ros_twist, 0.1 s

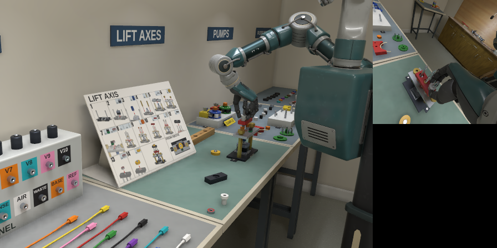R 460 -44 168, 15 -11 -98, -57 -82 1, 15, tips 14 31 124, 23 61 126, 6 61 125, -10 42 58, -22 41 53. Base. Camera -512 930 504, 78 -57 -27, -58 -81 5

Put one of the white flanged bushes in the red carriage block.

twist: {linear: {x: 0.000, y: 0.001, z: -0.022}, angular: {x: 0.00, y: 0.00, z: 0.00}}
gripper: {position: 0.000}
thumb: {thumb_x: 0.000, thumb_y: 0.000, thumb_z: 0.000}
index: {index_x: 0.000, index_y: 0.000, index_z: 0.000}
middle: {middle_x: 0.000, middle_y: 0.000, middle_z: 0.000}
ring: {ring_x: 0.000, ring_y: 0.000, ring_z: 0.000}
little: {little_x: 0.000, little_y: 0.000, little_z: 0.000}
cmd_vel: {linear: {x: 0.000, y: 0.000}, angular: {z: 0.00}}
